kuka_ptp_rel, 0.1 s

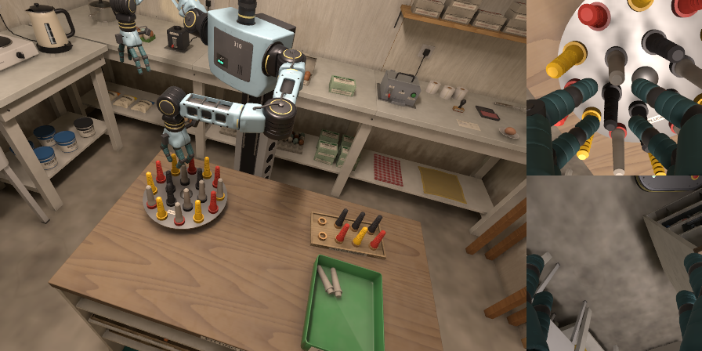R joints 28 120 -24 135 114 -77 -61, 310 -360 267, 0 0 -100, 0 100 0, 112, tips 19 -66 131, 19 66 131, -19 66 131, -19 -66 131. L joints 81 36 -86 99 -97 90 154, 473 118 160, -1 0 -100, -3 100 0, 27, tips 19 21 131, 19 -21 131, -19 -21 131, -19 21 131. Torso joints 793. Base. Camera 892 738 829, -60 -39 -70, -64 76 13

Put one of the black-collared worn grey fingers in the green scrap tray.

; hold
